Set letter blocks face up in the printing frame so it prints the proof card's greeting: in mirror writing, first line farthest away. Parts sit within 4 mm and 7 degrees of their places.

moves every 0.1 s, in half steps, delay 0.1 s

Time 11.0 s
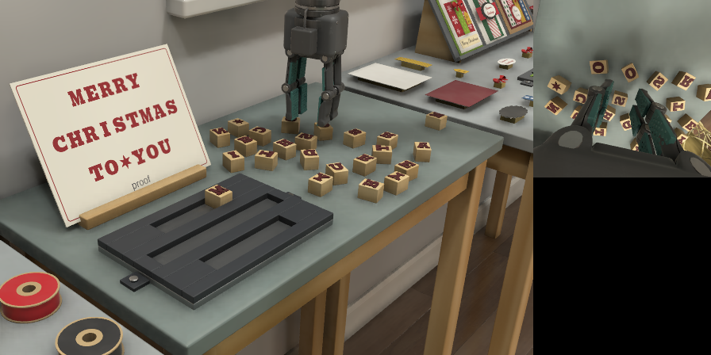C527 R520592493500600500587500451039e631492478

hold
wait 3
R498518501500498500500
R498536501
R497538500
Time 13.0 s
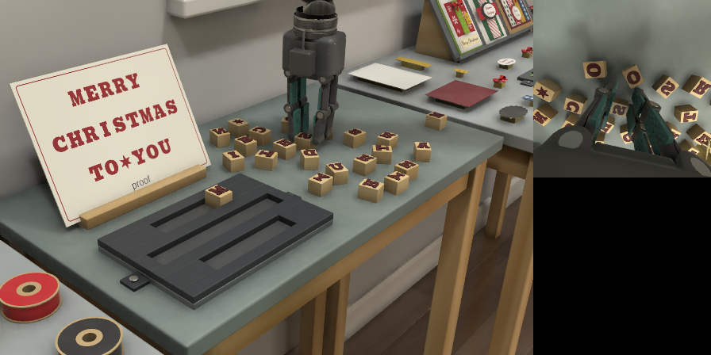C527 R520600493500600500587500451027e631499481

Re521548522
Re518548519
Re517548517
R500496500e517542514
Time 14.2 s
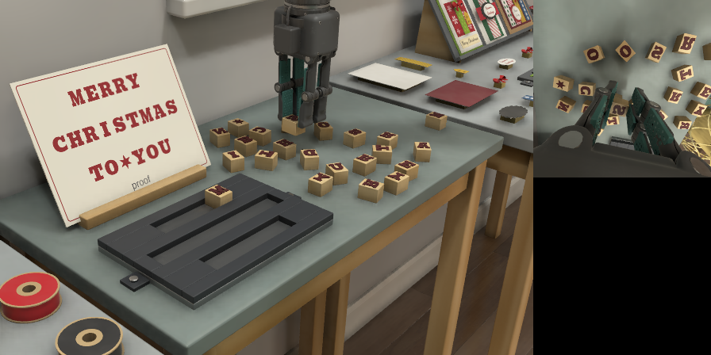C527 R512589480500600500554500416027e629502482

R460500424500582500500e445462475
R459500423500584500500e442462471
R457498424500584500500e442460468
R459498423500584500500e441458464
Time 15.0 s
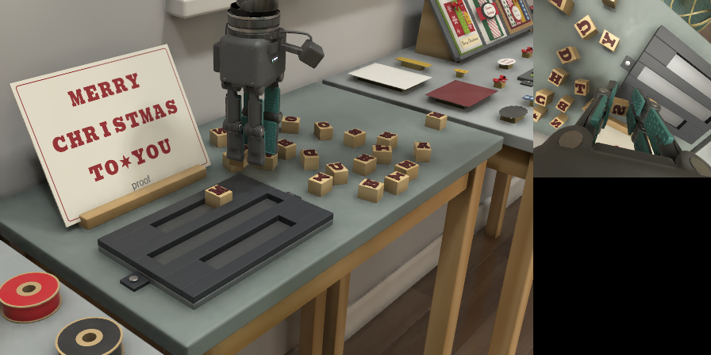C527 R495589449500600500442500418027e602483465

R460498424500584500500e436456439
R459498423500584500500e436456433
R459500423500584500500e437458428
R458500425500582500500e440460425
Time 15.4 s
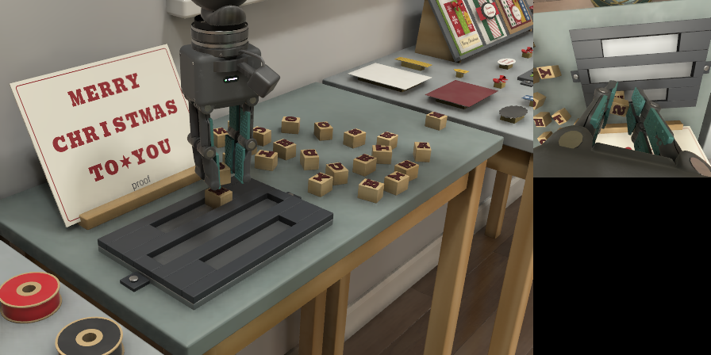C527 R486589432501600500405501469027e587473451

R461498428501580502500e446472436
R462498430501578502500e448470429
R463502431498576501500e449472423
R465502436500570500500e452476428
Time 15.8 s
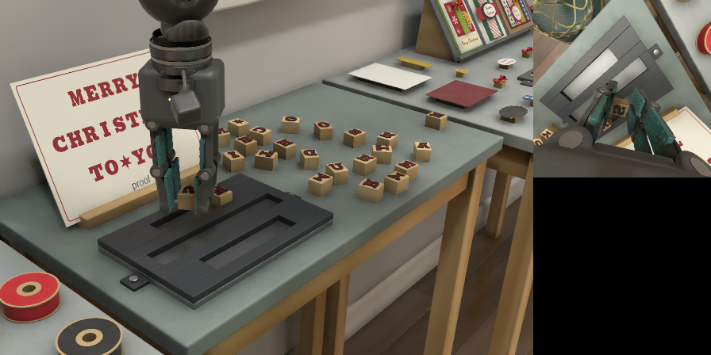C527 R476590414500600500407500536027e575466434

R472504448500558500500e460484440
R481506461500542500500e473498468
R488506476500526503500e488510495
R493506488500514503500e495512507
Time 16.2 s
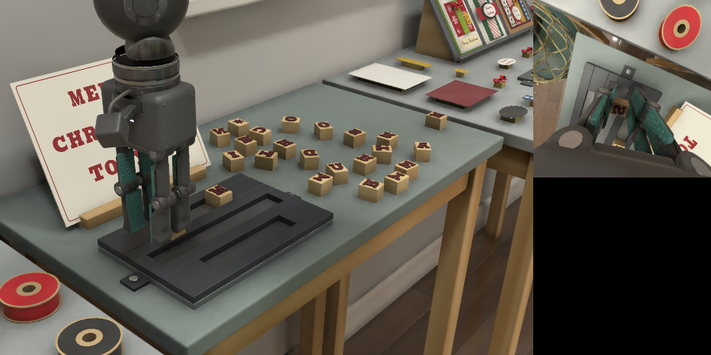C527 R471591405500600500424500565027e568465426

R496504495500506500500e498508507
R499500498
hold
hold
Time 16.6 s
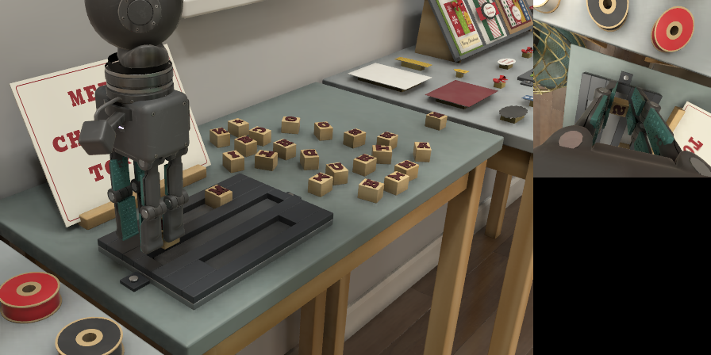C527 R471591405500600500425500567027e568466427

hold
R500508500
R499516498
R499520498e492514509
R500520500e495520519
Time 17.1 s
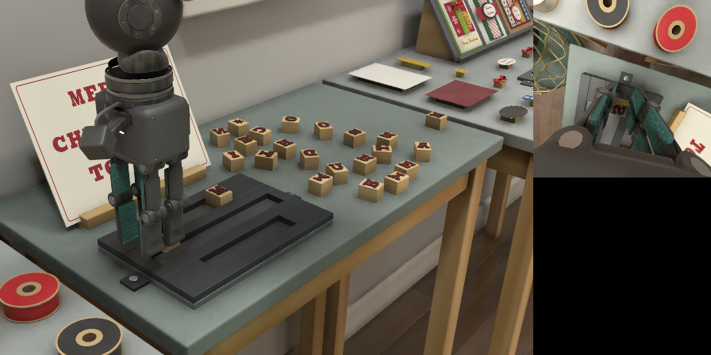C527 R471594404500600500425500567027e567468427

R500520497e497522521
R497518497500500500510e494520518
R497510497500502500507e495512509
hold
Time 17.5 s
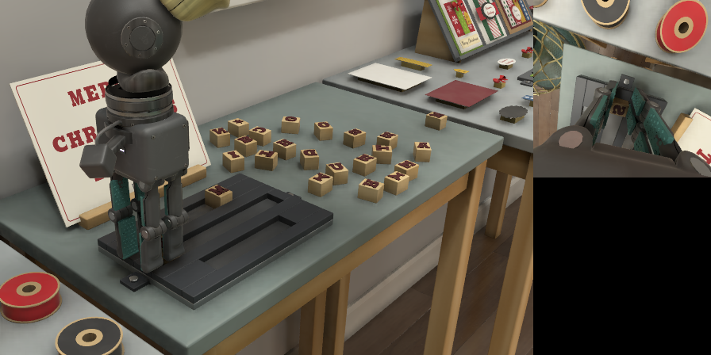C527 R470598404500600500425500567036e566472431

hold
hold
R500500500
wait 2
R500480500
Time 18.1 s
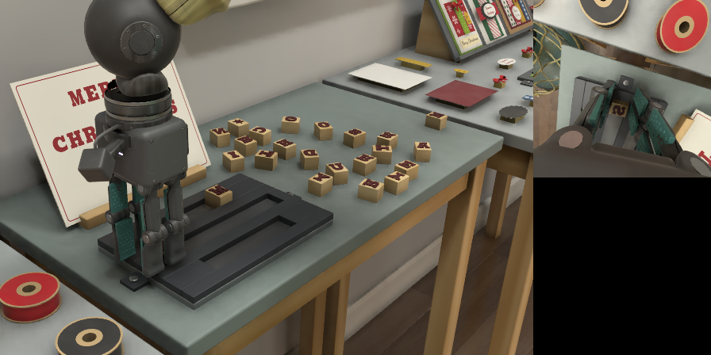C527 R470598404500600500426500567034e566472431

R501464502
R513466510
R529482520e531486518
R549492537500502500500e547484531
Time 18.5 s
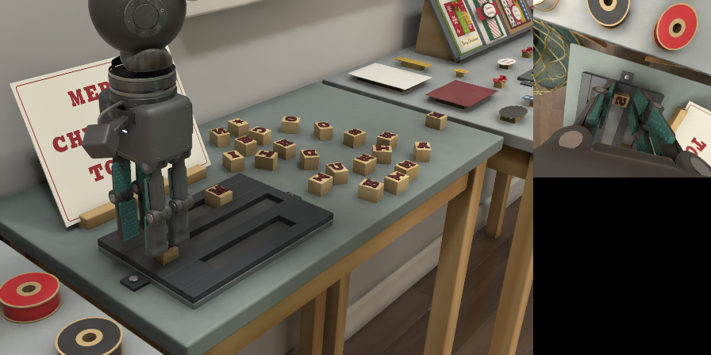C527 R475592407500600500426500567034e571468432

R568496553e561478535
R582496564500504500500e572476539
R589498569e579478541
R593500571499504498500e583480540
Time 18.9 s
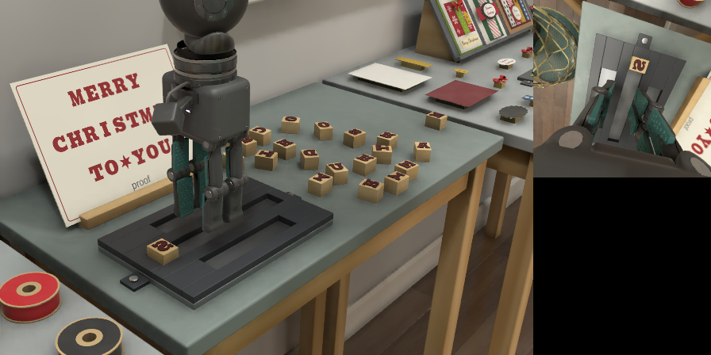C527 R490591419499600500427499569034e586463440

R593500571499504498500e583482537
R593500571500504500500e585484536
R592500572502504499500e586488535
R592500572500504497500e587492532
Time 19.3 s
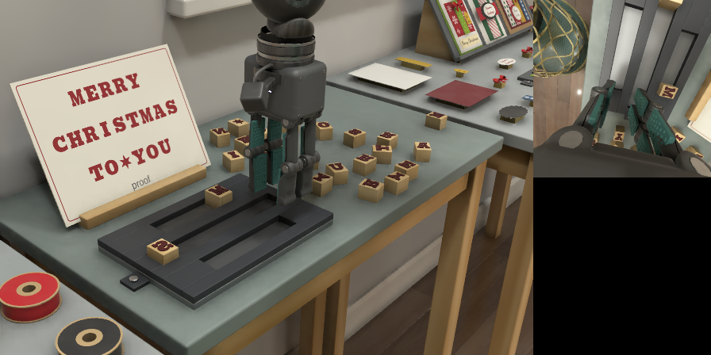C527 R511591435499600500430499571034e606460448

R590500570500504497500e588494528
R592498569500504500500e591496525
R592498569500504500500e593498524
R592500572502504499500e590500521
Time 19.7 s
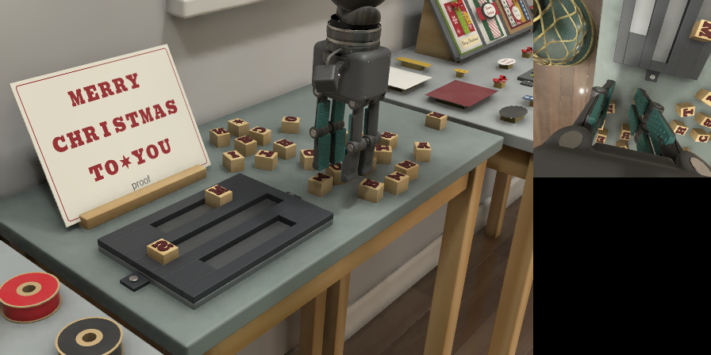C527 R534591453499600500432499573034e626459454

R590502570500504497500e588504518
R584502566500504497500e584506513
R574502558e574508511
R554500543502502499500e555506506
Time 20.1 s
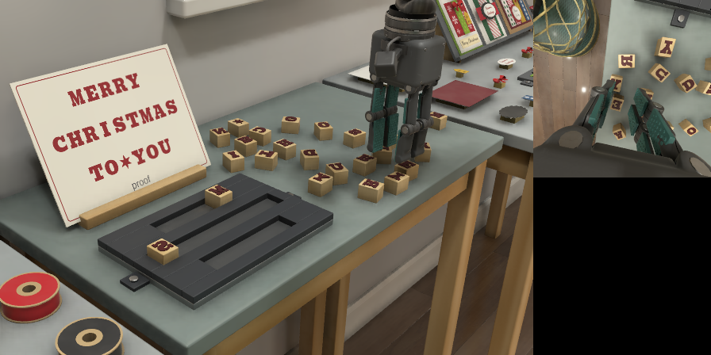C527 R550592465499600500434500575034e646461458

R536500530502502499500
R517500514
hold
hold
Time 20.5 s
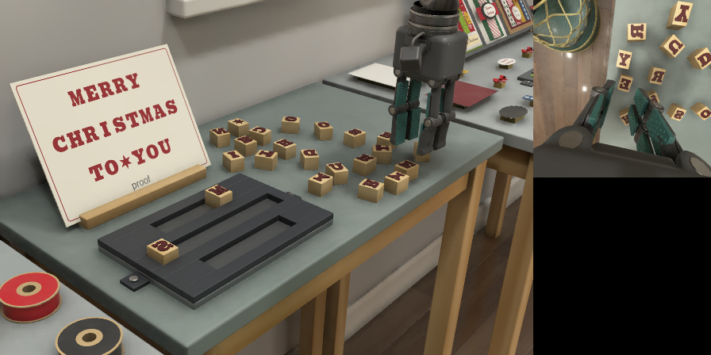C527 R555592469500600500434500575034e650461458

hold
hold
R500520500
R499538498
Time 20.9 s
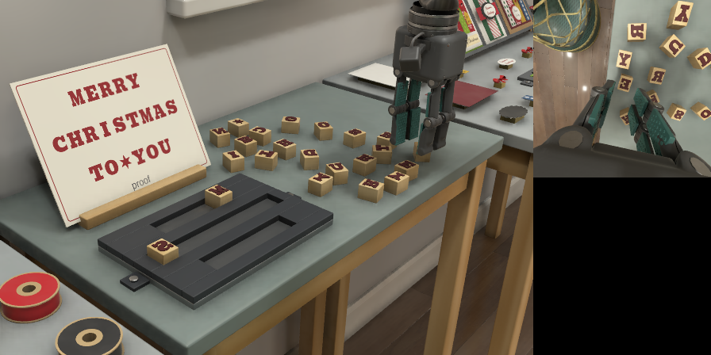C527 R555593469500600500434500576034e649461459

R497540500e482516515
R498530501
R502516499
R500504500
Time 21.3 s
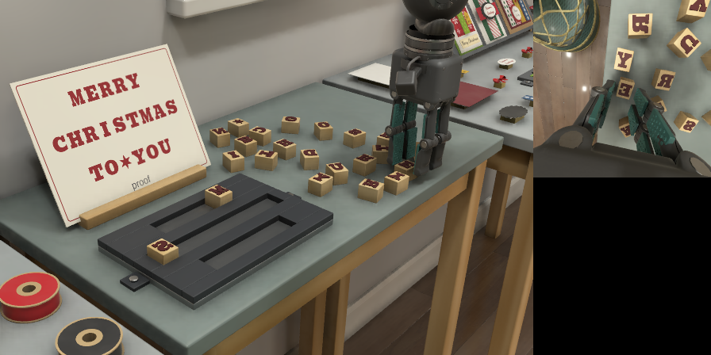C527 R555600469500600500434500576034e646464461

hold
R500500500500498500466
hold
R499500498500500500500
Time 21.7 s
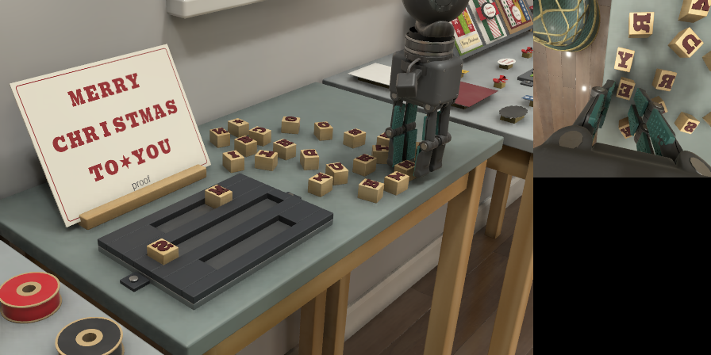C527 R555600469500600500434500575021e646464461

hold
hold
hold
R500482500
R500464503
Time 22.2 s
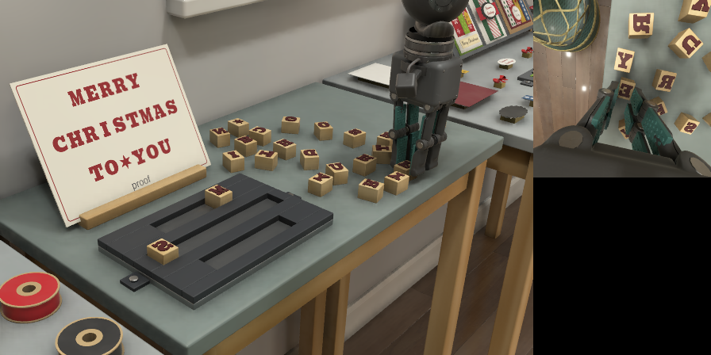C527 R555599469500600500434500575021e646463460

R502456514e529492494
R504460533e533504501
R503474560e526514509
R503486581e520524517
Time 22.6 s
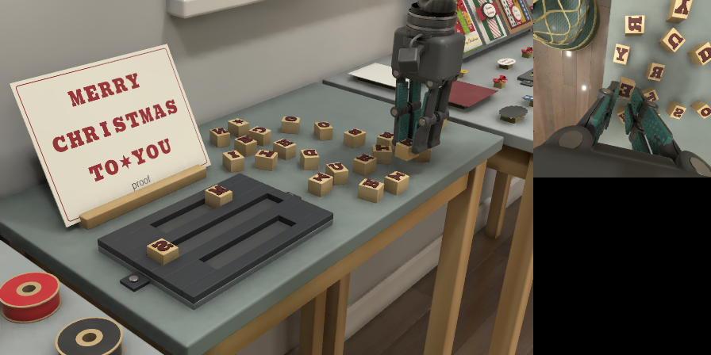C527 R556591474500600500434500575021e653464460

R504496598e513532525
R506504604e510536528
R507508601e505536527
R505512590e499532524
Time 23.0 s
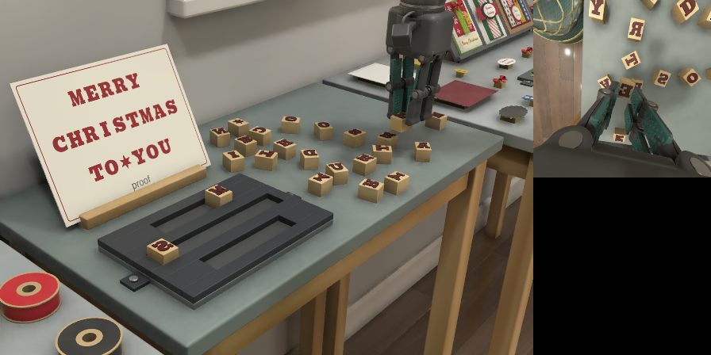C527 R557591499500600499434501575021e655472466

R502512568e495526519
R502514546
R502524522
R500532506
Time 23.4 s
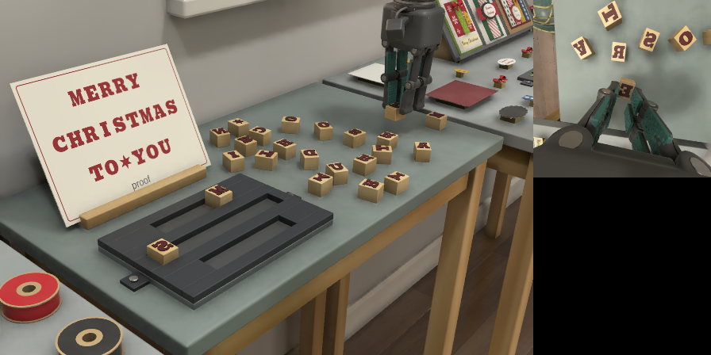C527 R558594510500600500434500575021e654476470

R499532498
R499524498500500500513
R499512498
hold
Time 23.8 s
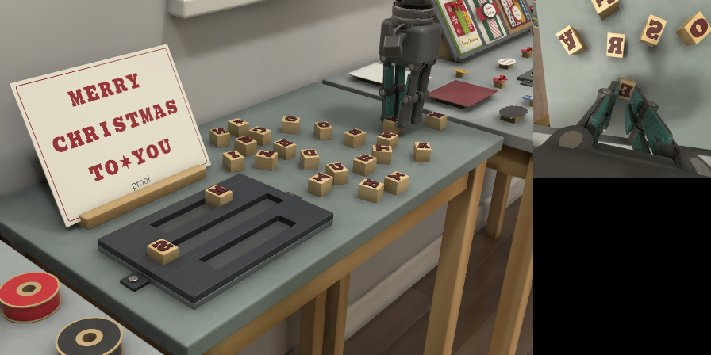C527 R558600510500600500434500575034e652478471

hold
hold
hold
R500476500e512496495
R500456500500498500505e518488490
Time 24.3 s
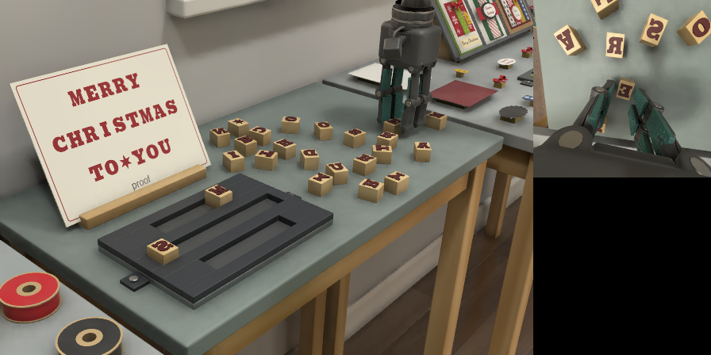C527 R558599510500600500434500575034e653478471

R500458497500490500500e516488492
R499474496500478500500e514498498
R499488496500460500500e518510506
R499492493500444500500e521518509
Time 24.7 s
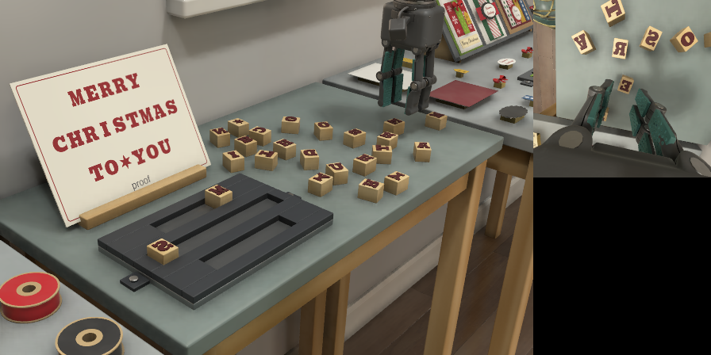C527 R558592509500600500425500566039e657477470

R499496490500432500500e522524513
R498500488500424500500e523528515
R498502488498422501500e522526513
R500502487498422501500e519526513
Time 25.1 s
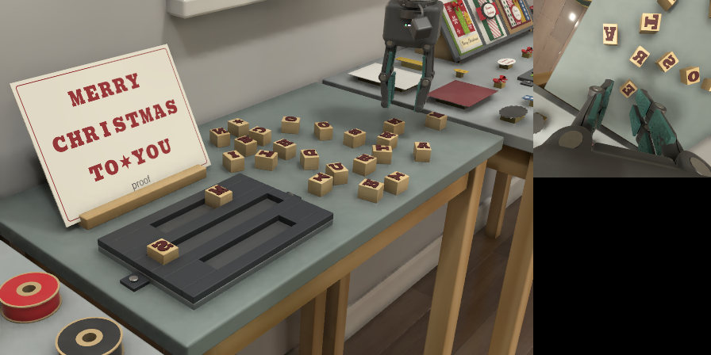C527 R558591507500600500402500519039e661483473

R500500487500422500500e517526511
R498500488500424500500e515526511
R499500490500430500500e515524511
R498500491500438500500e512520508
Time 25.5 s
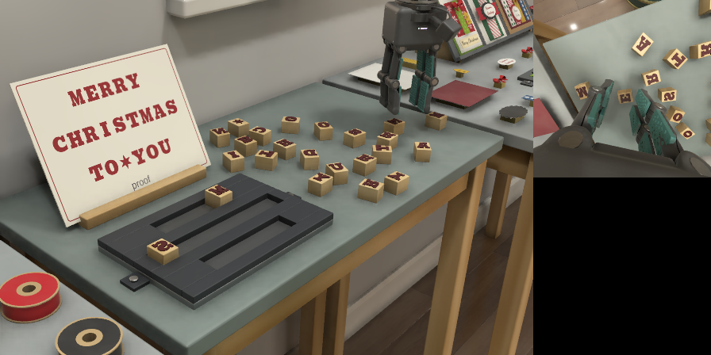C527 R558591504500600500410500456039e665488475

R499502493500452500500e508516506
R500504494500468500500
R500500497500484500500
R499498498
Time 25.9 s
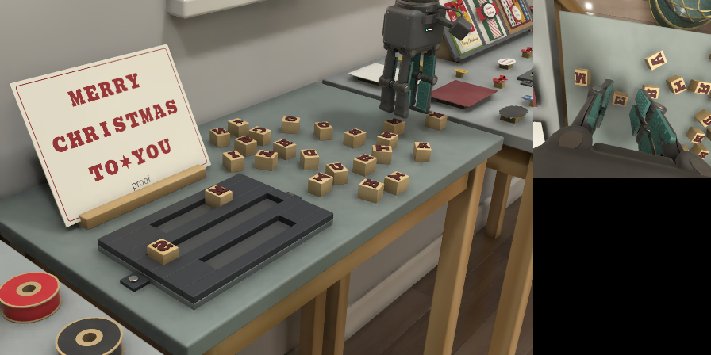C527 R558592503500600500424500435039e666490476

hold
hold
hold
R500518500
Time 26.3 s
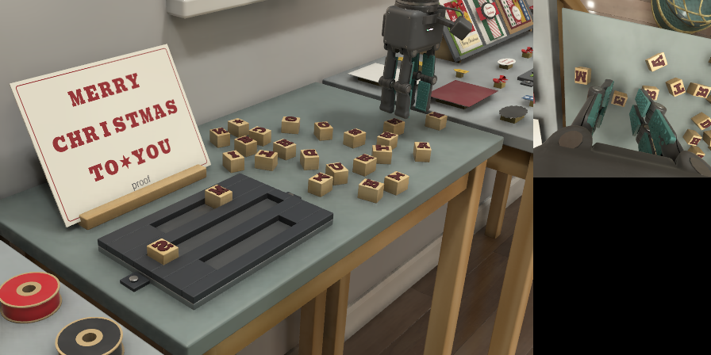C527 R557592503500600500425500434039e666490476

R500536500
R500540500
R500530500e496516508
R500516497e501514507
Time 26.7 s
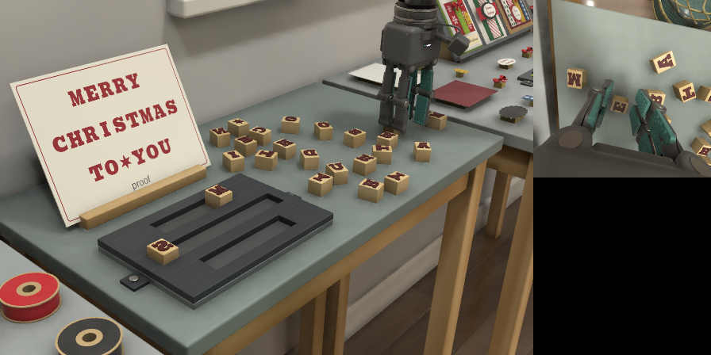C527 R557599503500600500425500434039e665493478

hold
hold
R500500500500500500461
hold
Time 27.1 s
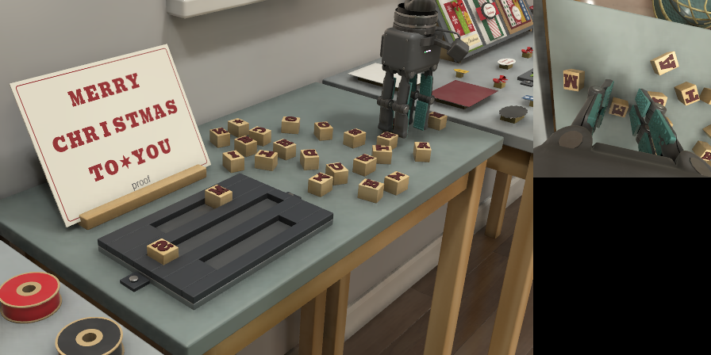C527 R558600503500600500425500434034e665494478

hold
hold
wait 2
R499482498
R496464498500502500500
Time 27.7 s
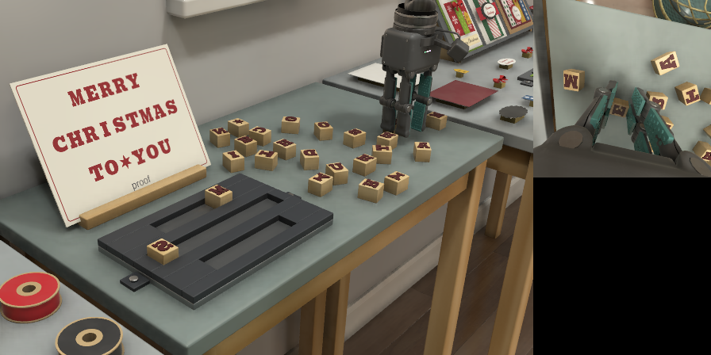C527 R558600503500600500425500434027e665493478

R487454487500508500500
R473458473500514500500e481476490
R450472456500526500500e458472491
R432484437500536500500e434468490
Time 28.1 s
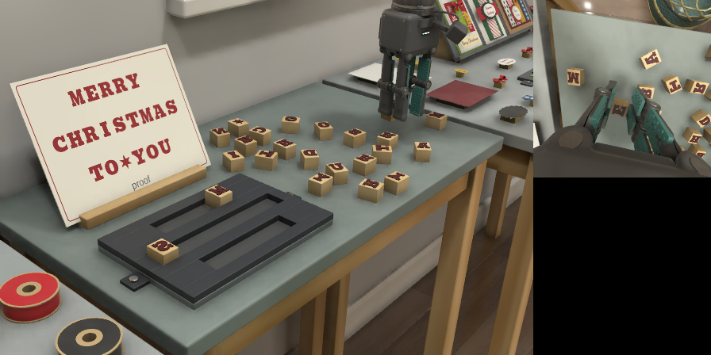C527 R553591499500600500420500441027e661487476

R417492423499544498500e414464488
R411496418500548500500e405464483
R409500417500548500500e400464477
R408500415500548500500e396468472
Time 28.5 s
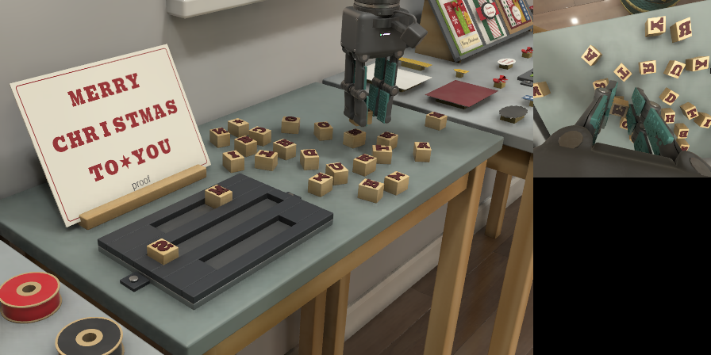C527 R532589480500600500403500475027e640479472

R408500415500550500500e396468467
R408500415501550502500e397470461
R408498415500550503500e397472455
R407498416498550501500e395474450
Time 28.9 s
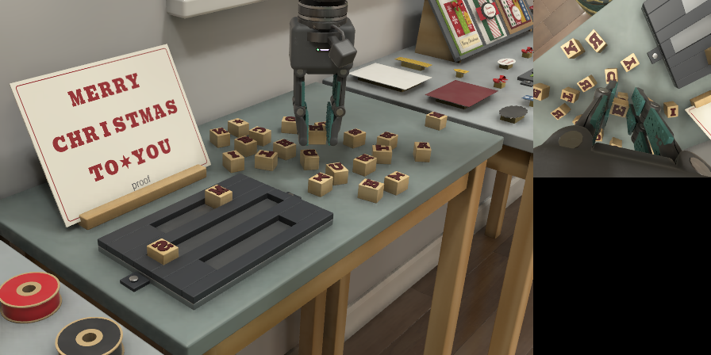C527 R514589464500600501400500508027e616472463

R407500416500550500500e396478444
R408500415501550502500e399482439
R415500420501546502500e407486439
R423500429498542501500e417490442
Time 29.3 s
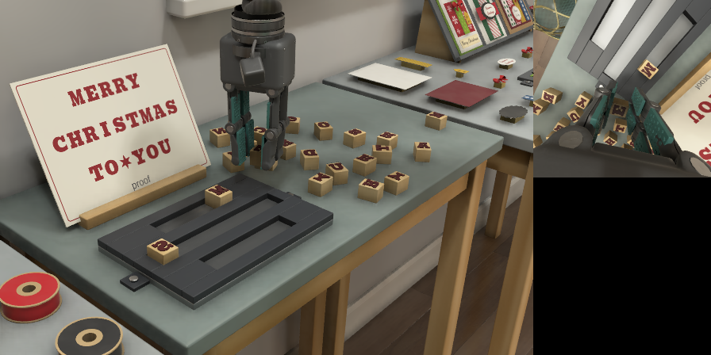C527 R494589445500600501411500545027e593468450

R436504442498534501500e432494450
R452506455501526502500e448500463
R468506472501518502500e468502477
R486508486e483502489
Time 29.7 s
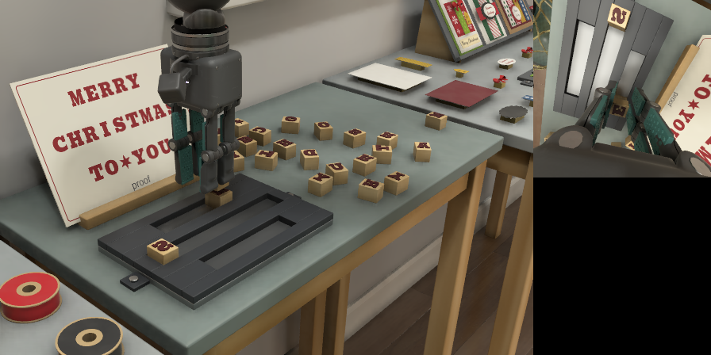C527 R481591433500600501424500565027e581468441

R495504497498504501500
hold
R500500500500500500500
hold
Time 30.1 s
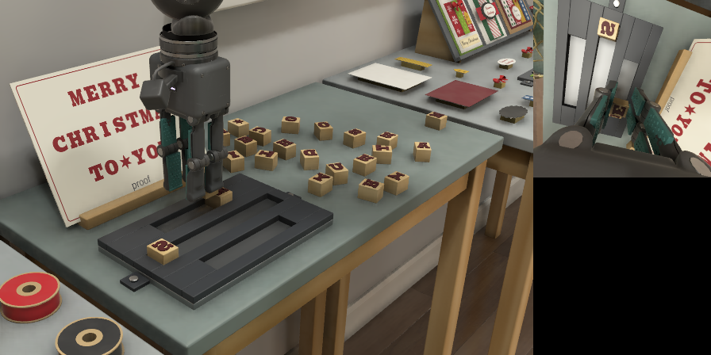C527 R480591433500600500426500567027e580468441

hold
hold
R502508499
R502518499
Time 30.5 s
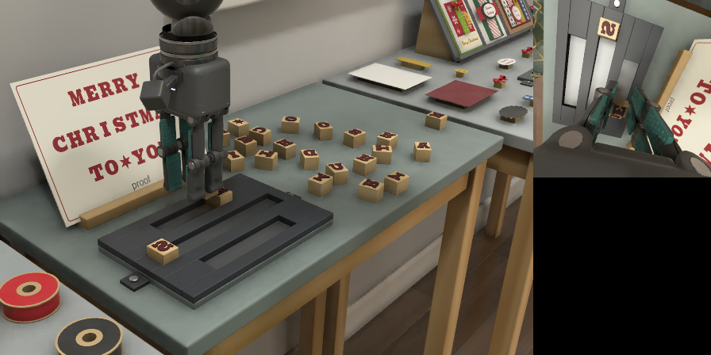C527 R480592432500600500426500567027e580468441

R499522498
R498520501
R501518502
R503516503500500500510
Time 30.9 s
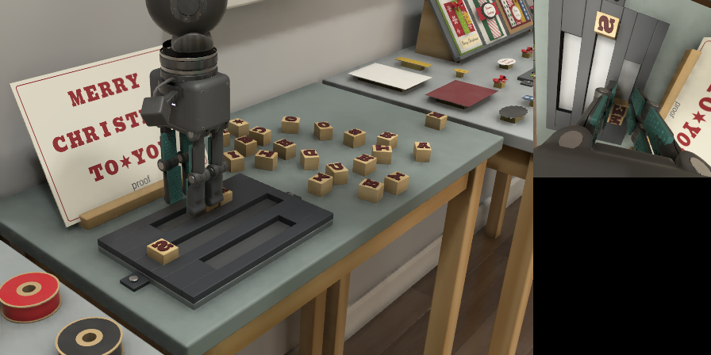C527 R480597432500600500426500567027e578470441

R503510503500500500507
hold
hold
hold
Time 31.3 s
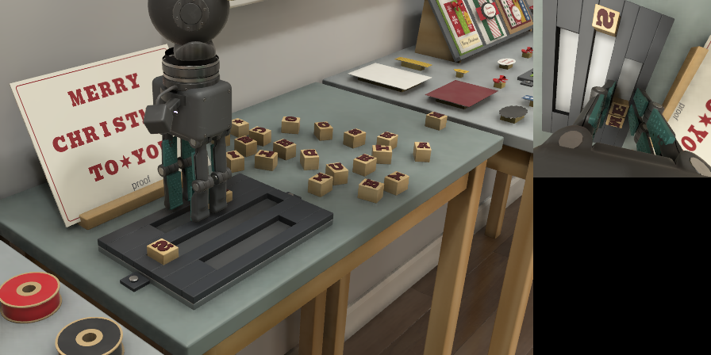C527 R480598433500600500426500567034e578470441

hold
R500480500e510494502
R503462500500498500497e520486502
R513466510500492500500e527488511
R527482519500482500500e535494523
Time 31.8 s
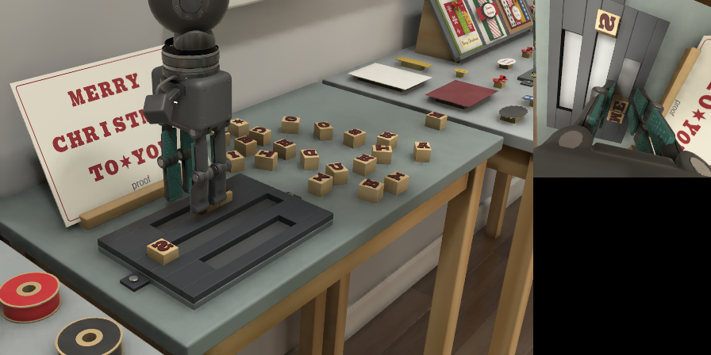C527 R481593433500600500425500566031e581468442

R546492537500468500500e552502540
R566496551500458500500e571506553
R581498563500450500500e587512563
R588500567499444498500e596516565
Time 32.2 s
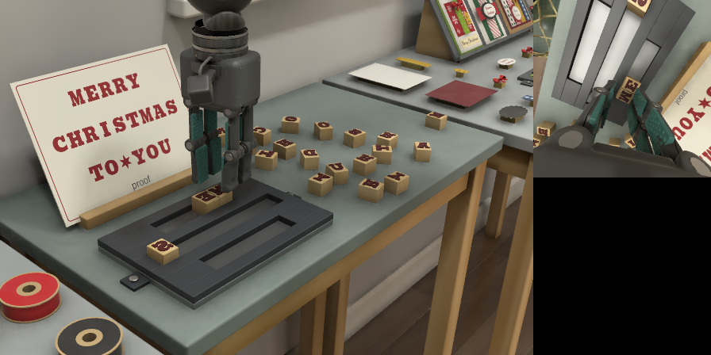C527 R492591442500600500410499544031e596469453

R589500569499440498500e602520563
R590500570500440500500e604524559
R590500570500442500500e605526553
R590500570499442498500e604528546
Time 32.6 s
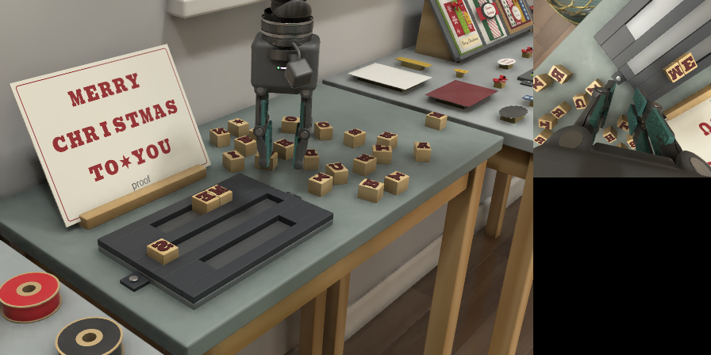C527 R512591458499600500400499500031e620474466

R589500569500442497500e603530539
R589500569502442499500e605534535
R589500569500442500500e604534528
R587500570500442500500e602534522
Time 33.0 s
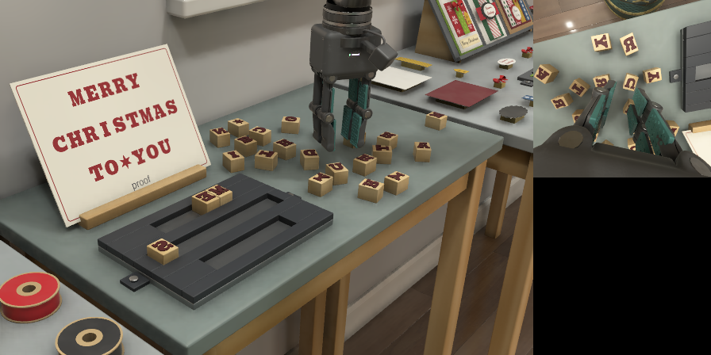C527 R535591475499600500412499452031e644482474

R581500563500446500500e592534517
R572502555502452499500e579530510
R553502542500464497500e555522506
R534500529500476497500e537514503
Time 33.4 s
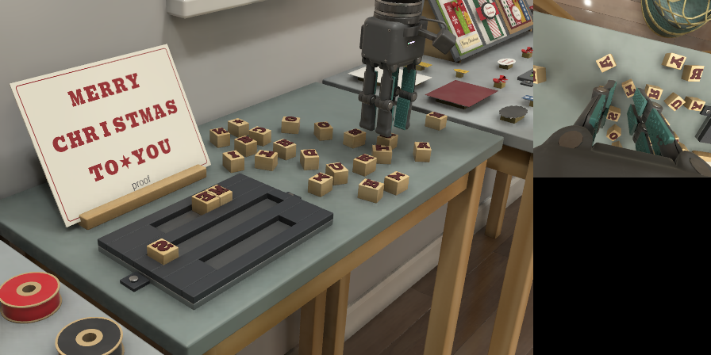C527 R551592487499600500434500425031e662489476

R516500513500488500500
R504500502500496500500
hold
hold
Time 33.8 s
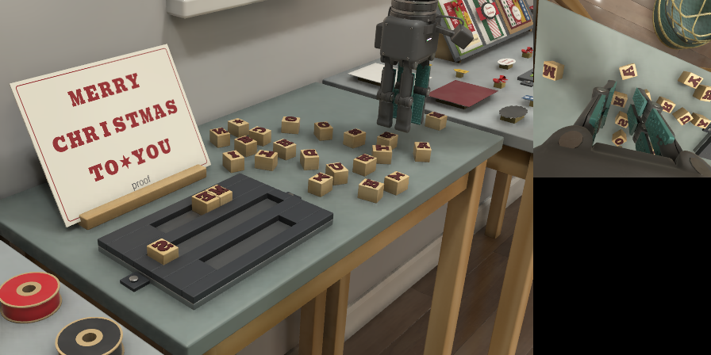C527 R553592489500600500439500421031e664490476

hold
hold
R500518500
R498536501
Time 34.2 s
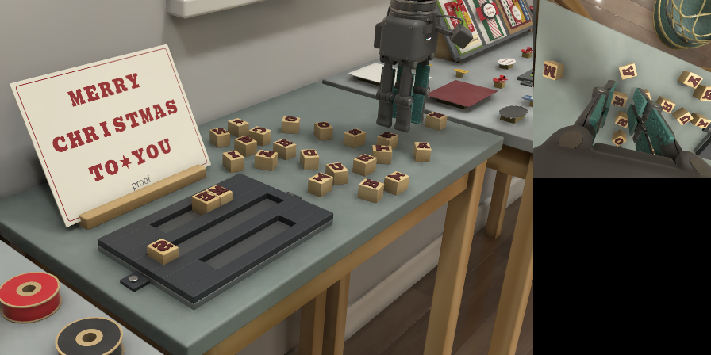C527 R553593489500600500439500421031e664490477

R500540503500502500500
R500530500
R500516497
hold
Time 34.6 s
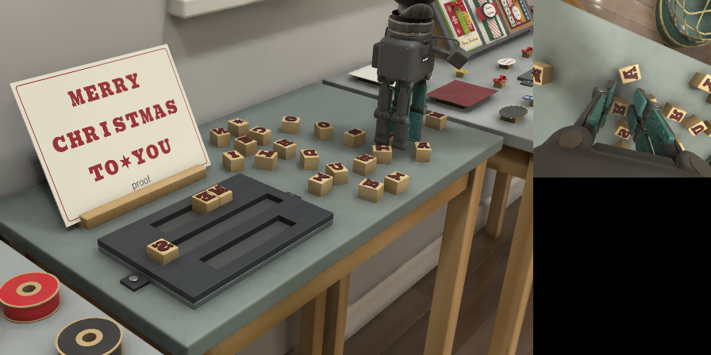C527 R553600489500600500438500422031e662492478

hold
R500498500500500500469
hold
R500500500
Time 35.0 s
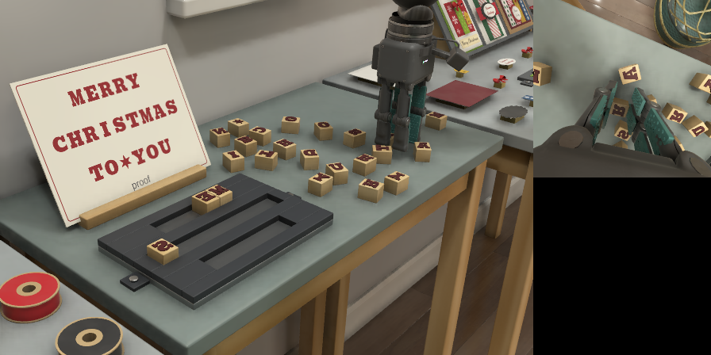C527 R553600489500600500438500422027e662492478

hold
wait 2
R500482500e506498498
R497464497e508490494
R487456490502508499500e495478491
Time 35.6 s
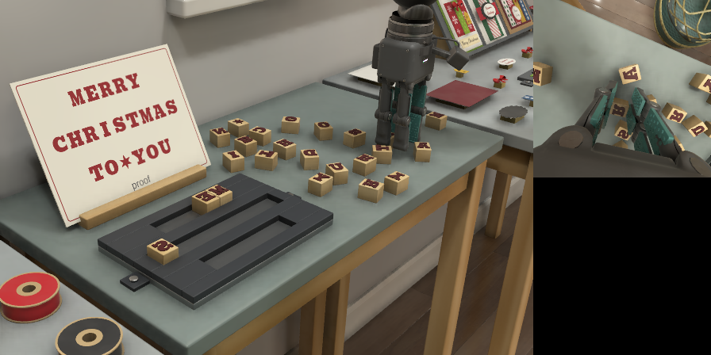C527 R553597490500600500438500422027e663491477

R471460478502516499500e475472489
R449470461500528500500e451468489
R434482446500540500500e429466487
R419494435500550500500e411466484
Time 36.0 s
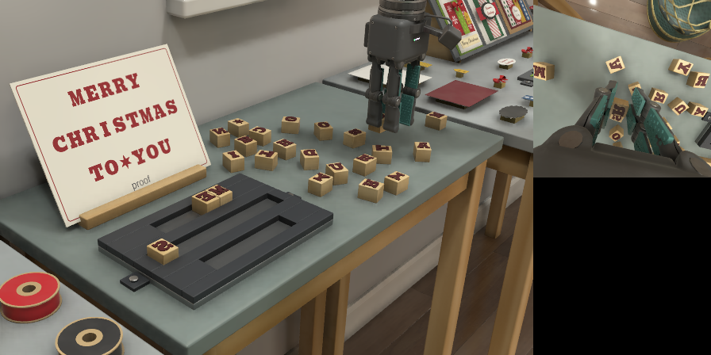C527 R543589481500600500423500436027e653484475

R411500428500554500500e400466480
R410498427500556500500e396466475
R410498427500556500500e395466468
R408500428500556500500e394470464
